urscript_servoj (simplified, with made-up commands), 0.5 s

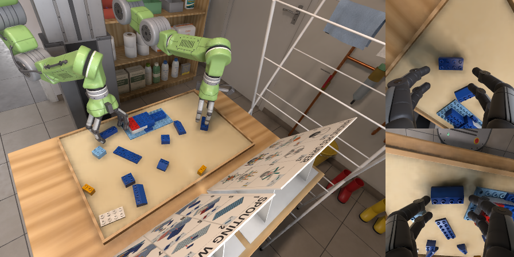R joints -24 -26 41 104 125 138 49, 396 -70 876, 19 4 -98, -21 98 0, 74, tips 19 -45 147, 18 45 146, -18 45 146, -18 -45 147. L joints 9 -14 84 35 131 133 -103, 511 265 916, 0 0 -100, 70 -71 0, 82, tips 18 51 147, 18 -47 147, -18 -48 147, -18 46 147. Torso joints 724. Base. Camera 920 -207 1448, -48 51 -71, 61 78 15
right: servoj([-0.4130, -0.4540, 0.7227, 1.8067, 2.1870, 2.4038, 0.8465])
right: rq_move(106)
right: set_thumb([0.019, -0.045, 0.147])
right: set_index([0.018, 0.045, 0.146])
right: set_middle([-0.018, 0.045, 0.146])
right: set_ring([-0.018, -0.045, 0.147])
left: servoj([0.1563, -0.2389, 1.4627, 0.6089, 2.2924, 2.3148, -1.7967])
left: rq_move(90)
left: set_thumb([0.018, 0.051, 0.147])
left: set_index([0.018, -0.047, 0.147])
left: set_middle([-0.018, -0.048, 0.147])
left: set_ring([-0.018, 0.046, 0.147])
set_torso([0.724])
set_base([0.000, 0.000, 0.0000])

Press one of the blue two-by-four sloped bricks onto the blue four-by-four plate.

right: servoj([-0.4129, -0.4545, 0.7219, 1.8073, 2.1874, 2.4029, 0.8470])
right: set_middle([-0.018, 0.044, 0.147])
left: servoj([0.1550, -0.2398, 1.4637, 0.6095, 2.2918, 2.3157, -1.7960])
left: rq_move(121)
left: set_thumb([0.018, 0.042, 0.147])
left: set_index([0.018, -0.036, 0.147])
left: set_middle([-0.018, -0.036, 0.146])
left: set_ring([-0.018, 0.036, 0.147])
set_base([0.000, 0.000, 0.0001])
